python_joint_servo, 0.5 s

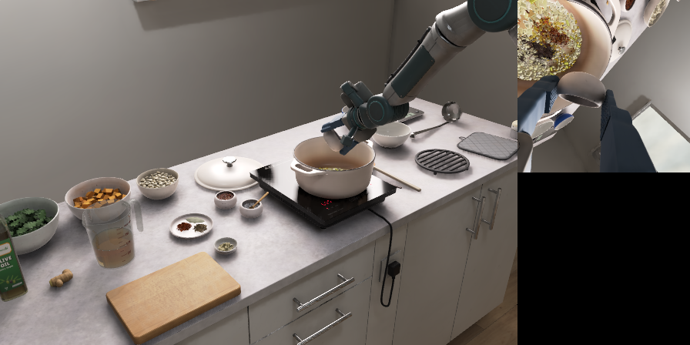R joints 2 48 96 0 -23 66, 827 -31 247, 86 -3 -52, 49 39 78, 67. Torso joints 385. Camera -131 874 808, 73 -50 -47, -58 -81 -3
arm.servo_j([0.039, 0.830, 1.676, 0.001, -0.397, 1.147])
arm.gripper.move(0.067)
torso.move(0.385)

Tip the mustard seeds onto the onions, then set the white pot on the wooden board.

arm.servo_j([-0.138, 0.774, 1.687, -0.019, -0.218, 0.583])
arm.gripper.move(0.058)
